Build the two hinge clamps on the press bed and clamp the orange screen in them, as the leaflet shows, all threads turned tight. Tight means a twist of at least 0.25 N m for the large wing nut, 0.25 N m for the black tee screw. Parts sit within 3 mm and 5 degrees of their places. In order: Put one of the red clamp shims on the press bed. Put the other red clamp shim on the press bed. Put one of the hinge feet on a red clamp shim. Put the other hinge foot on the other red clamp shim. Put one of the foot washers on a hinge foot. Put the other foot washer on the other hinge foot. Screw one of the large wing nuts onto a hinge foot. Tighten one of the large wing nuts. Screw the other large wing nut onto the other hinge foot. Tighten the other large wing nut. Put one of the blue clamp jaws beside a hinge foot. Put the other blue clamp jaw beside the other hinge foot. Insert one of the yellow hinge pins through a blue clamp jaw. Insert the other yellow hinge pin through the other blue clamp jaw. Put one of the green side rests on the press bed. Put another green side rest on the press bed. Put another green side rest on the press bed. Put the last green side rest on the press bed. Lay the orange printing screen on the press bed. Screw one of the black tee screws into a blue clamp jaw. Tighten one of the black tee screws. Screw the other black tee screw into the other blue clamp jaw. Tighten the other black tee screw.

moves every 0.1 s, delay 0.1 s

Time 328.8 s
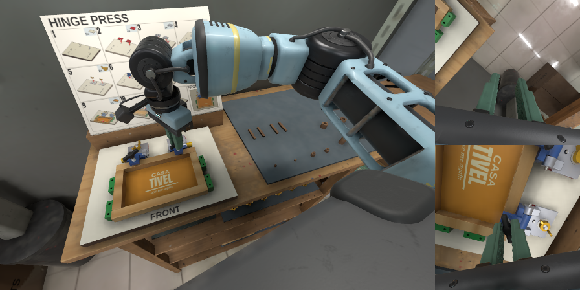C548 R472585325500600500425500566012e548531326 L400546257500600500437500422025e368522194 E474548

R500500500500542500500
R500500500500553500500
R500500500500554500500
R500500500500554500500
R500500500500554500500e501494499
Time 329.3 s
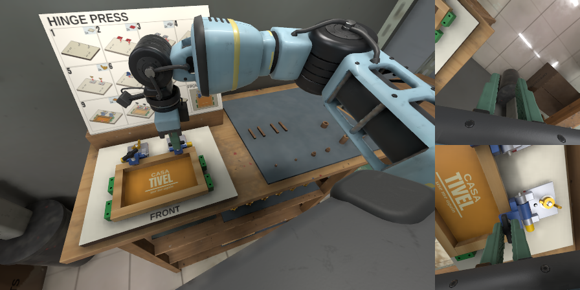C548 R472585324501600500488500599012e548528325 L400546257500600500437500422025e368522194 E474548

R500500500500554500500
R500500500500554500500
R500500500500555500500e498492498
R500500500500555500500
R500500500500554500500
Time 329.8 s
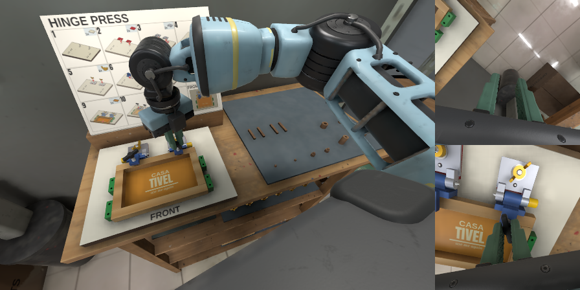C548 R472585324501600500577500563012e548525325 L400546257500600500437500422025e368522194 E474548

R500500500500554500500
R500500500500554500500
R500500501500554500500
R500500501500554500500e500492498
R500500501500551500510
